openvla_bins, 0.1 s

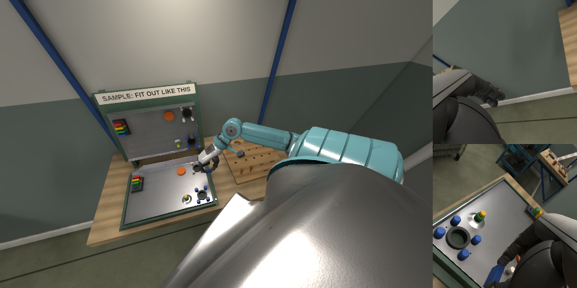R -34 112 630, 1 69 72, -96 22 -20, 14, tips 15 26 124, 16 65 125, 7 45 63. L -447 334 204, 0 70 72, 76 46 -45, 96, tips 15 12 123, 21 -106 124, 4 -106 125. Base. Head -50 46. Camera 633, 0 -69 -72

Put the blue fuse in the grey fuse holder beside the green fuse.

110 130 126 128 129 129 0 128 128 128 128 128 128 128 128 128 128 128 128 128 128 128 255 128 128 128 128 128 128 128 128 128 128 128 128 128 128
